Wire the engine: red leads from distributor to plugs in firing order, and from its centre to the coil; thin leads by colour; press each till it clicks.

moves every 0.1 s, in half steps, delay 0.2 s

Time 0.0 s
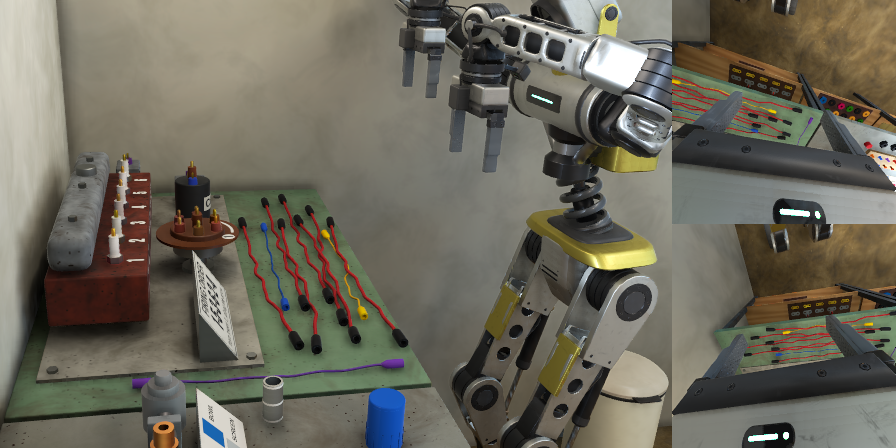C520 R543571639500600500530500405110e544530710 L557583555500600500530500405110e608540505

hold
B500500504
B500500513
B500500526
R501500498 B500500539
L501500498 B500500550
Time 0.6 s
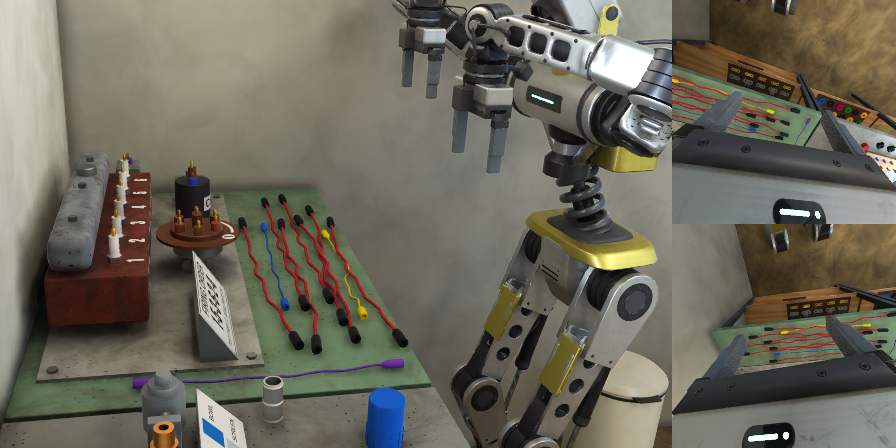C520 R543571637500600500532500405110e543530709 L559583553500600500533500405110e610540505

R501500498 L503500499 B500500559
L503500499 B500500566
B500500572
B499500575
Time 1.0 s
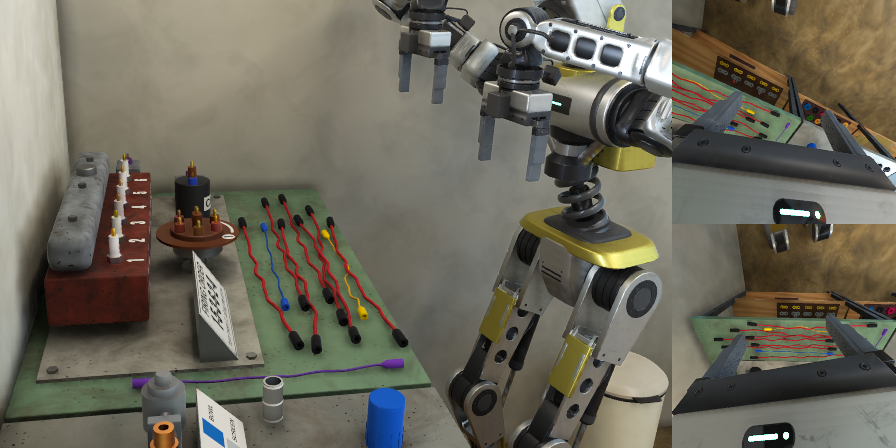C520 R542571623500600500547500412110e532530695 L572583543500600500547500412110e628541504

B499500575
B500500572
L500500500 B500500567
B500500561
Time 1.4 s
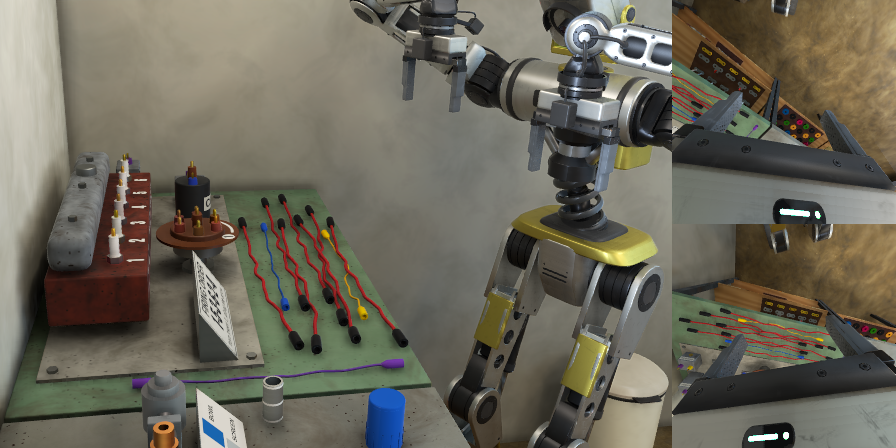C520 R546571604500600500566500425110e520530672 L593583533500600500566500425110e656541507

B500500553
B500500542
B500500530
L497500501 B500500517
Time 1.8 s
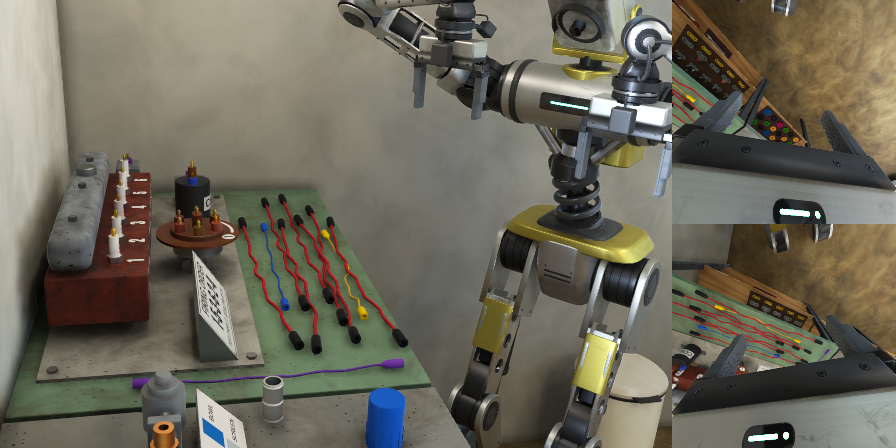C520 R551571589500600500578500438110e513530651 L610583528500600500578500438110e679541515

R497500501 B502500506
L497500501 B512500503
B527500505
R497502495 B541500509
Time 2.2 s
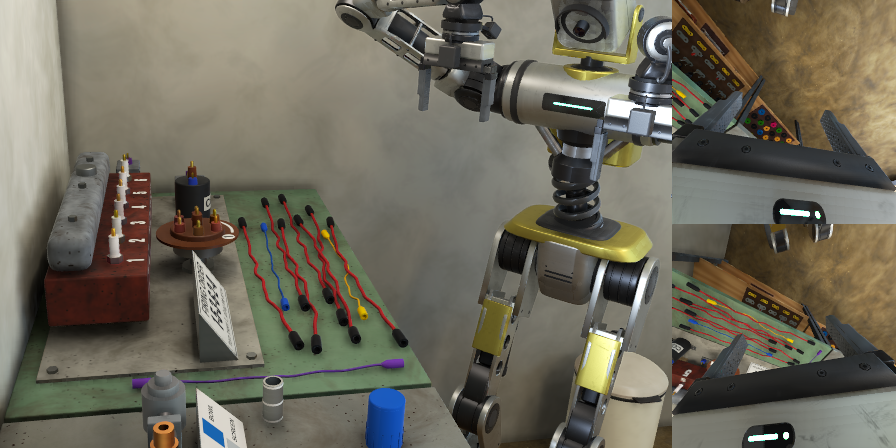C520 R553571586500600500581500441110e512530644 L614583527500600500581500441110e685541518

B551501512
B557501514
B556501514
B550500513
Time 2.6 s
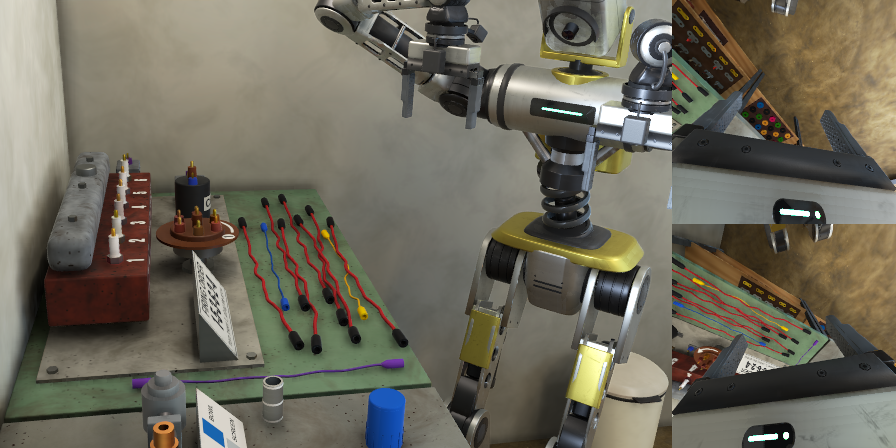C520 R543571568500600500583500444110e502530628 L606583511500600500583500444110e678541506

B540500510
B527500506
B512500502
B502500496
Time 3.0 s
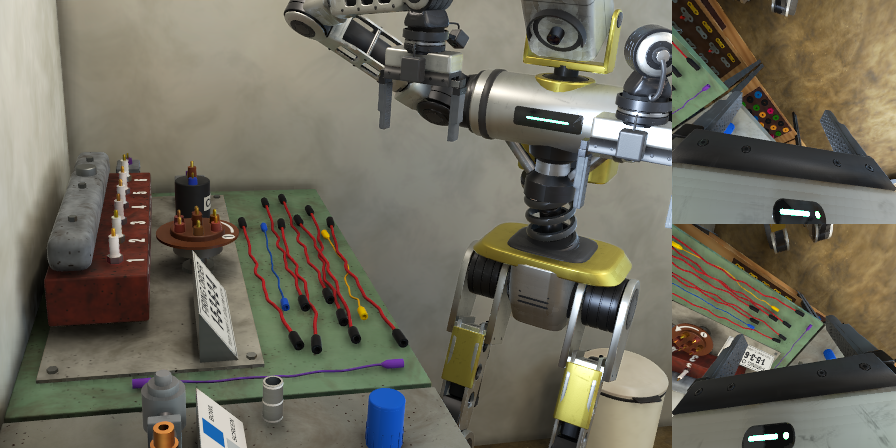C520 R533572548500600500585500447110e489530605 L598584493500600500585500447110e670541490

B499500486
B501500475
L497500497 B504500465
B506500456
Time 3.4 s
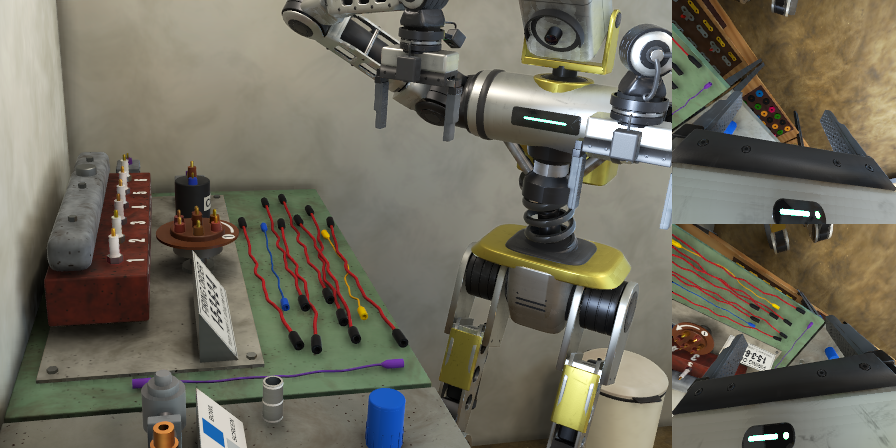C520 R531571549500600500583500444110e488530604 L595583493500600500583500445110e667541487

R499500502 B507500447
L499500502 B507500439
L497500501 B507500433
B508499428
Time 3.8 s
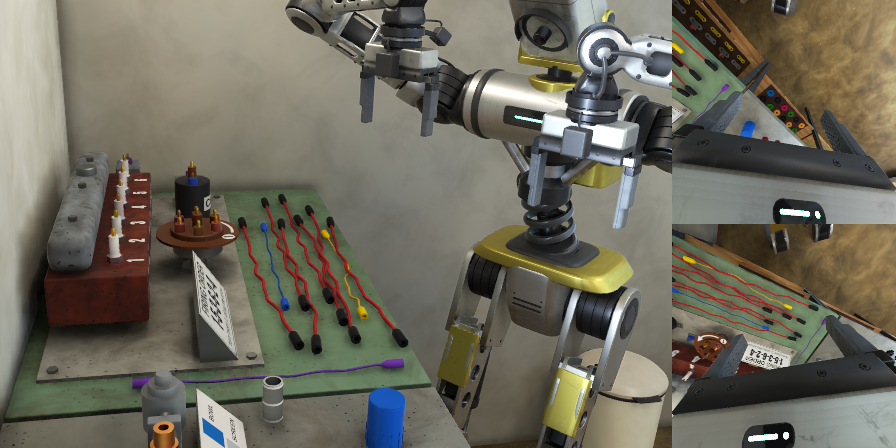C520 R524571558500600500574500433110e489530617 L579583493500600500574500433110e651540478

B509499424
B509499422
R499500502 B508500422
B508500423
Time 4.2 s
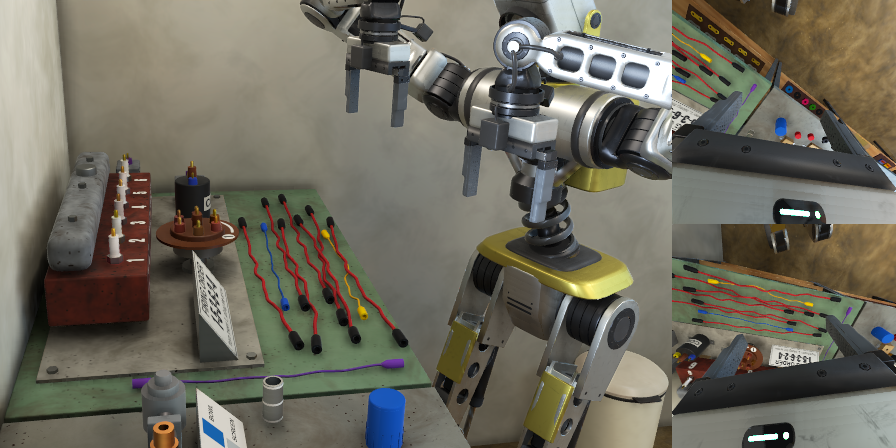C520 R516571574500600500557500418110e495530639 L555583498500600500558500418110e623540468

B508499425
B508499428
B507500433
R501500498 B507500440
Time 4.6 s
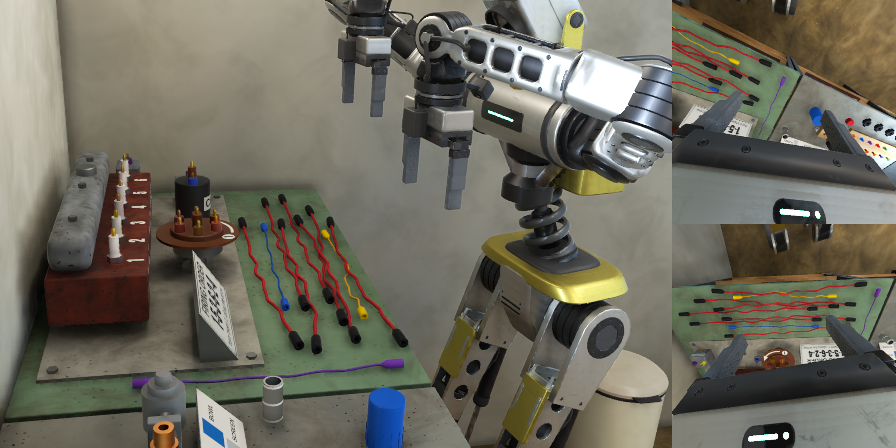C520 R512571593500600500537500407110e507530661 L532583510500600500537500407110e591540464

B506500448
B505500457
B503500467
L503500499 B502500477
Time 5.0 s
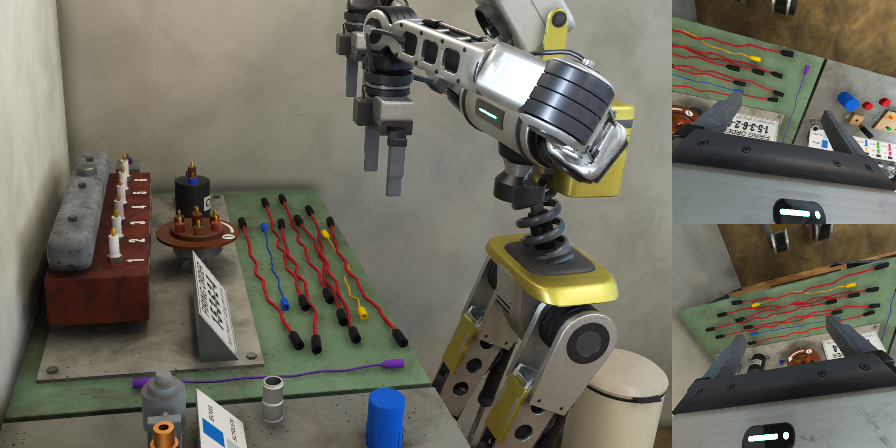C520 R511571606500600500520500402110e519530676 L517583521500600500520500402110e565540466

B502500487
R499500497 L501500498
hold
hold
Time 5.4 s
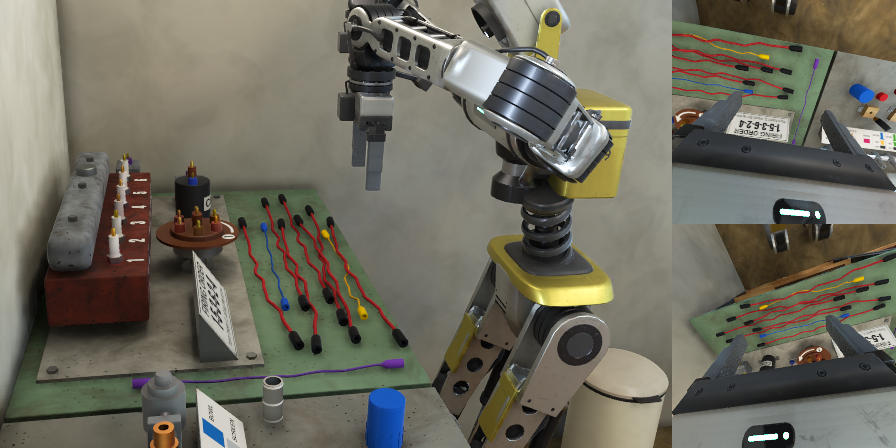C520 R512571611500600500514500401110e525530681 L512583526500600500514500401110e555540469

hold
hold
hold
L498500499
L493502502501502503500
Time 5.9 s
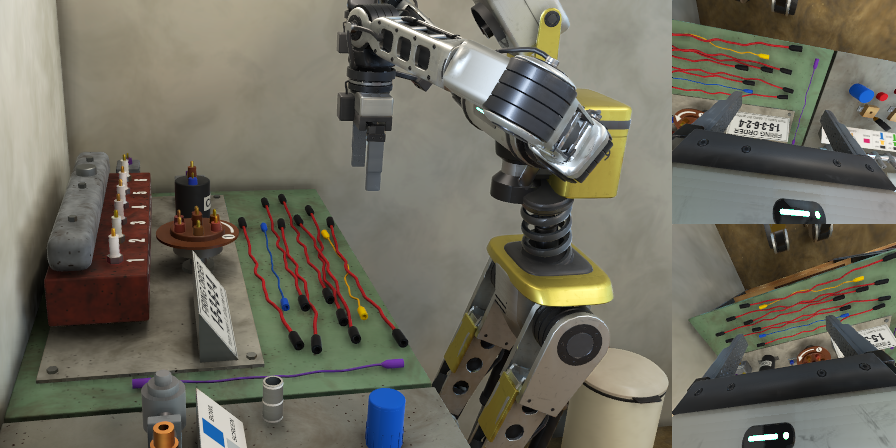C520 R512571611500600500514500401110e525530681 L512583526500600500514500401110e555540469

L485506506502504507500
L477508507503506511500
L468510508503508516500
L459512509504510520500e500500500
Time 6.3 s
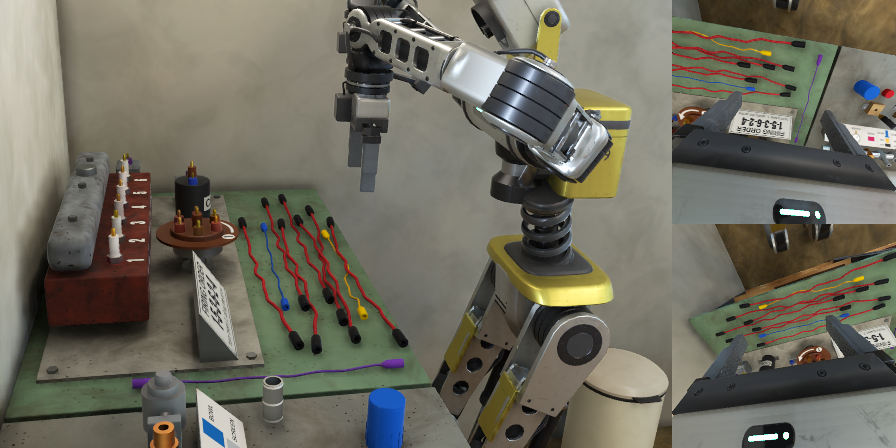C520 R512571611500600500514500401110e525530681 L510584526497600501512502401110e554541469

L452512511504514525500e502498501
L444508515503516528500e498504499
L439508518504520533500e496508499
L434506520503524537500e496508499
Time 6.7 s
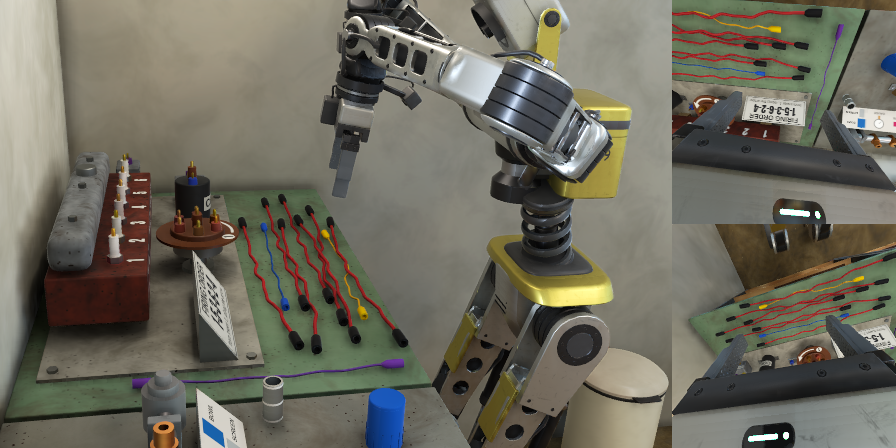C520 R512571611500600500514500401110e525530681 L500586529481598505503506400110e554541469

L429500523501528540500e496508499
L427496528498534544500e494508500
L430490534497538547500e496508499
L434484539496542551500e496510499
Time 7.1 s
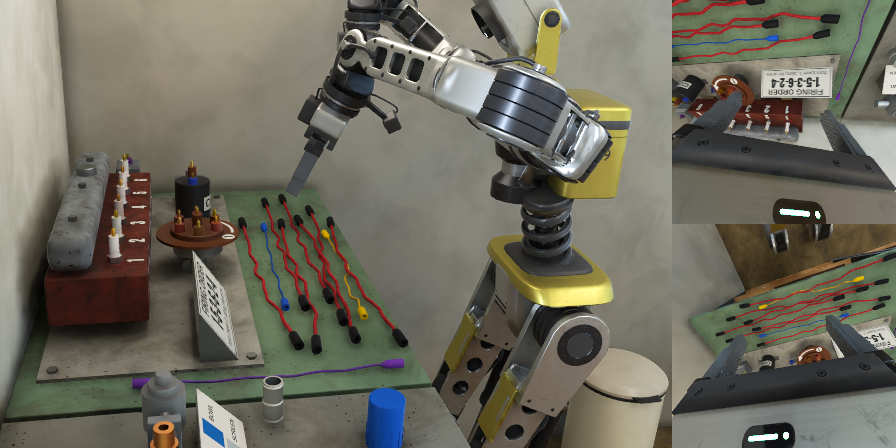C520 R512571611500600500514500401110e525530681 L486587533456589512482505402110e553543469

L442478546492546554500e494514498
L453474554489552558500e497512497
L465472562487558559500e496512499
L483472570484562560500e494514500
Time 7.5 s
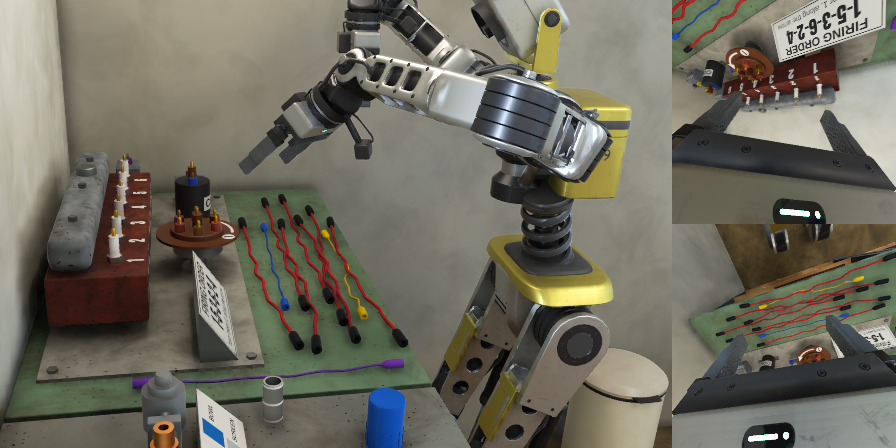C520 R512571611500600500514500401110e525530681 L472583543432568528452487413110e551545469

L501472578482564561500e491514501
L523476582481568563500e494514500
L547486585478572565500e494516498
L570494582478574565500e494516498
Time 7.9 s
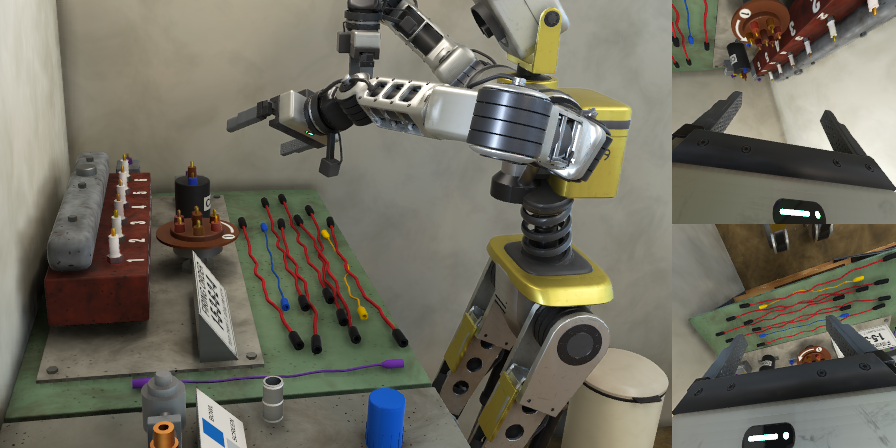C520 R512571611500600500514500401110e525530681 L469577559427540555432450447110e550547469

L592508577479578563500
L612522569479582563500
L630536554480584561500
L644548535482586559500
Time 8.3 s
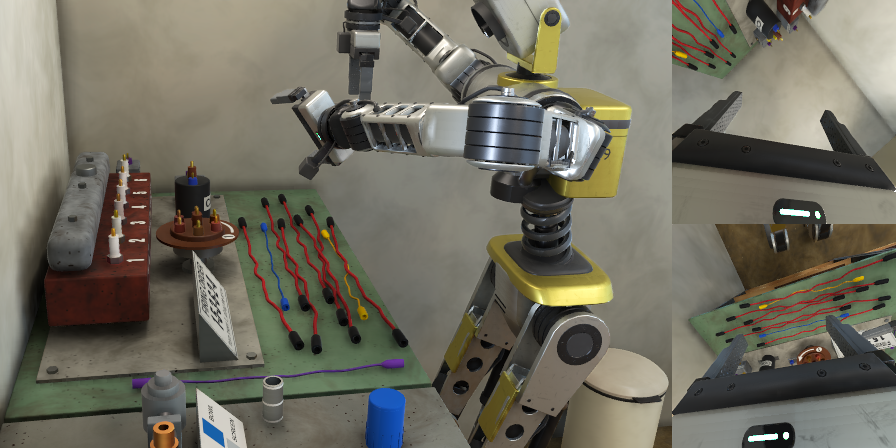C520 R512571611500600500514500401110e525530681 L486578576454522586449414495110e549551469

L653562515484588556500e493520502
L656572493484590549500e494518500
L652578473482590542500e490512505
L640582454478588535500e484508509
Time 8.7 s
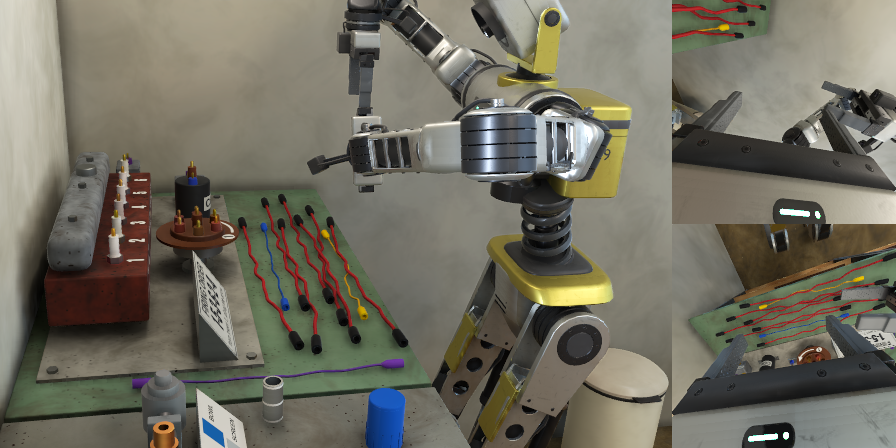C520 R512571611500600500514500401110e525530681 L518589582506525597499403525110e548554468

L618582438472582527500e481504513
L590580427466574520500e474498521
L563576420458564518500e474496521
L539570416452556518500e470496526
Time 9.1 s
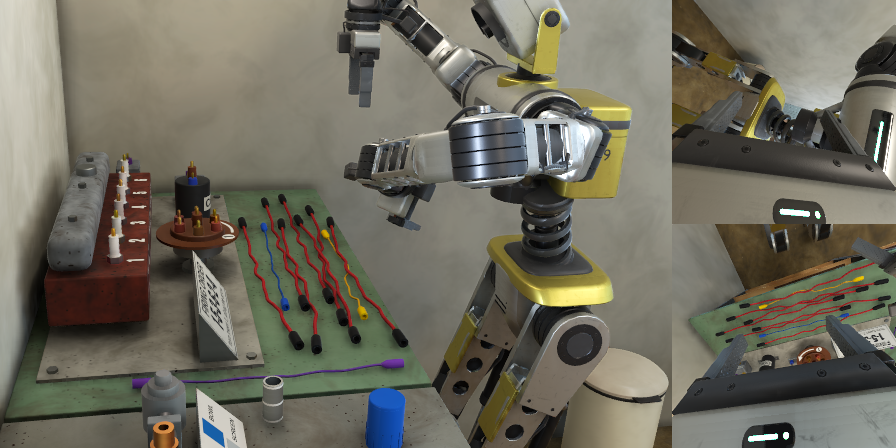C520 R512571611500600500514500401110e525530681 L547607571553548570540413529110e545556470

L516564413451548521500e472496527
L496556412452542524500e478496522
L482546414451538526500e478496522
L470536420453532527500e477496526
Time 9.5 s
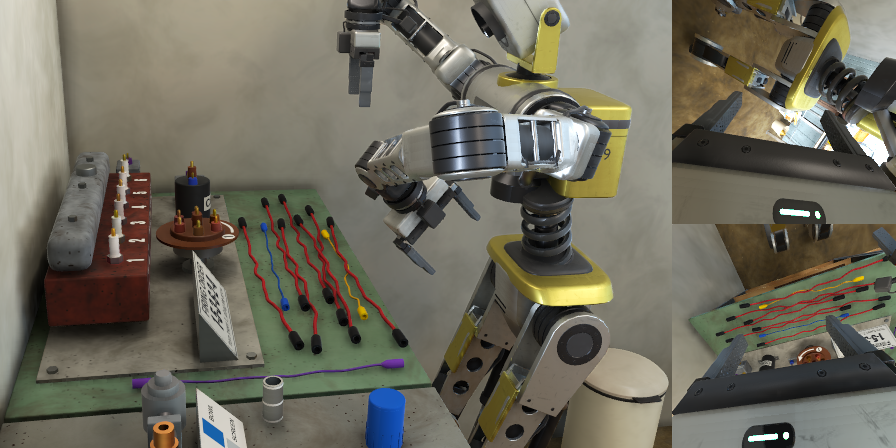C520 R512571611500600500514500401110e525530681 L554622553564573525565432534110e540556474

L458526429457528528500e480496523
L453518438461524529500e483498520
L451510446465520528500e485498518
L453504453468516527500e486498516
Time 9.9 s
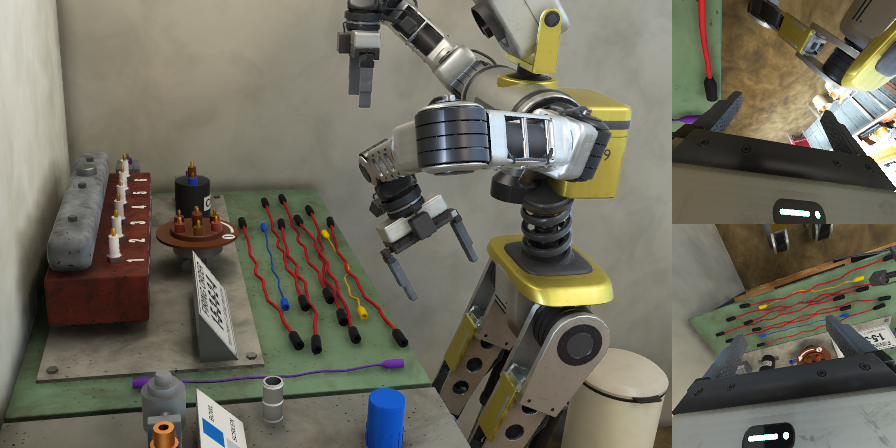C520 R512572611500600500514500401110e525530681 L547630535549586484584458534110e535555479

L456500462472514527500e486500516
L460496470475512523500e487500513
L464496475481510519500e491500514
L468496481484508516500e493500508
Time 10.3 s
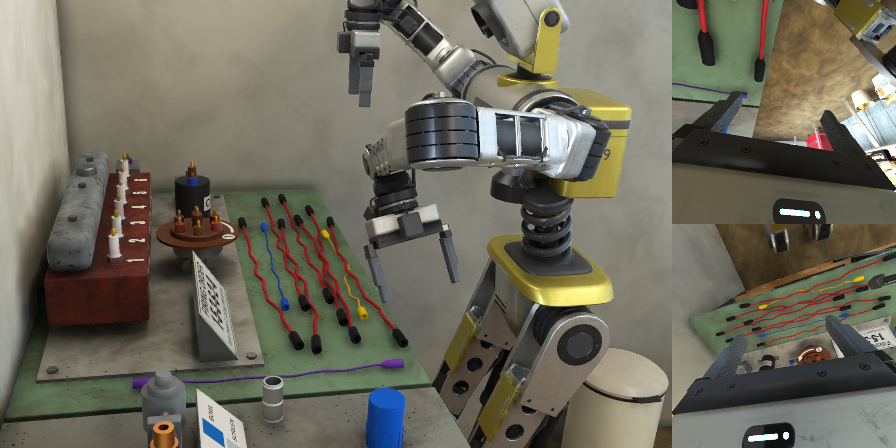C520 R512571611500600500514500401110e525530681 L537630526528587459594484530110e533555482

L475494485487506513500e494500504
L484494491492504510500
L491498495496502507500
hold
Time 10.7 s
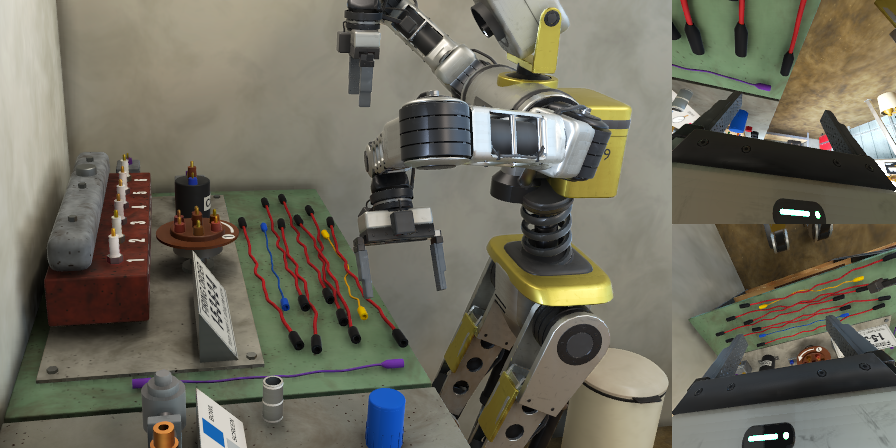C520 R512571611500600500514500401110e525530681 L530629522516584449597498526110e531555484

hold
hold
R499504504501504503460 L500510500500500500460
R497512508503510503460 L500522500500500500460
R496520511504520506460 L502538501500500500460
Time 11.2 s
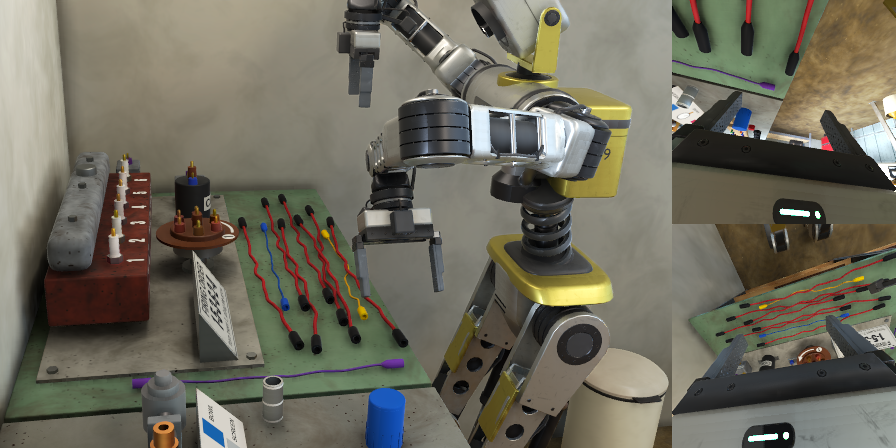C520 R512571611500600500514500401110e525530681 L530629521514584447597500525110e531555484

R496526518506526508460 L502548501500500500460
R494532523508530509460 L500544500500500500460
R494536525509532509488 L499534502500500500483
R493540527509534511500 L500520500
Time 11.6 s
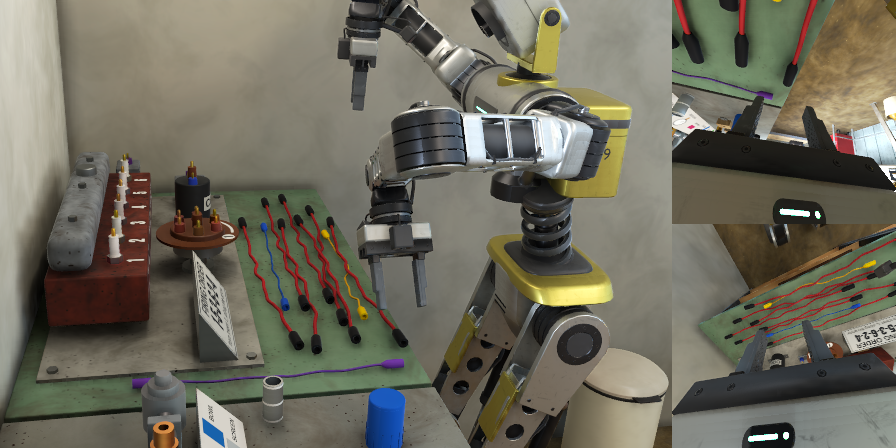C520 R511575613496600503501503400035e525530682 L530636521514584447597500525041e529559485

R492542529509534511500
R492544531507532511500e507508511
R491544533507532511500e508506509
R491546535509534509500
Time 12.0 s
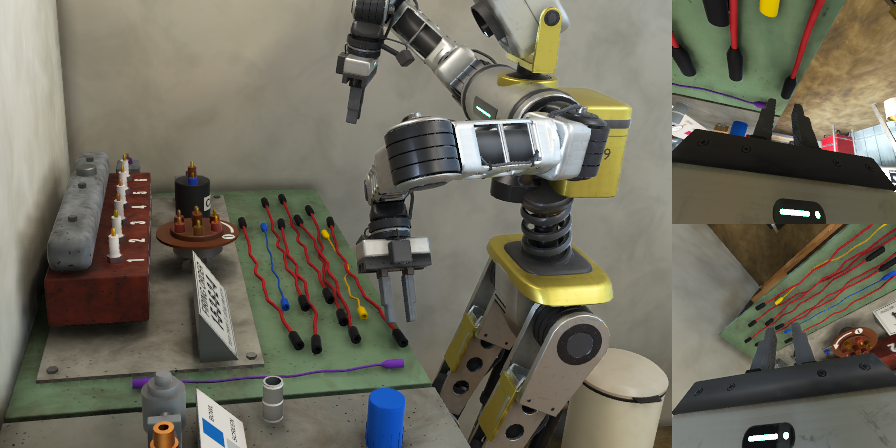C520 R509584619490599512475509404023e526532684 L530641521514584447597500525024e528563486

R491548535509534509500
R491550535509532511500
R491550535509532511500
R492552535509532511500
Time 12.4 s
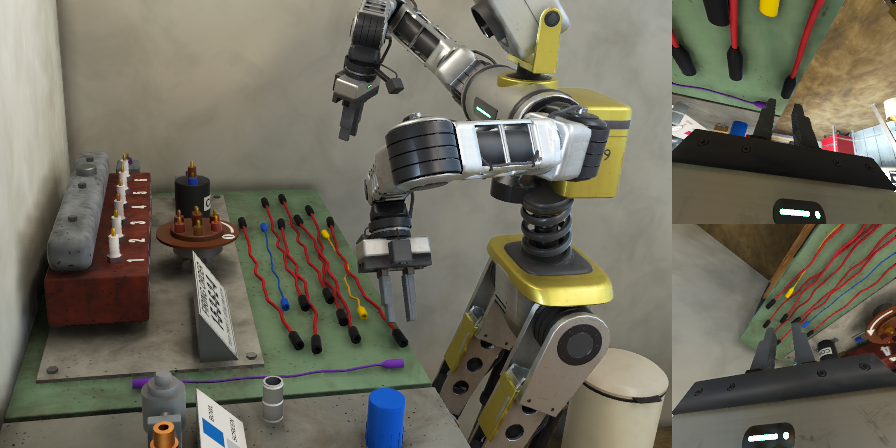C520 R507594627487597521451512414023e527534686 L530641521514584447597500525024e528563486

R491554535509534511500
R491554535507534511500e492514499
R491554535508532509500
R493556534509532509500
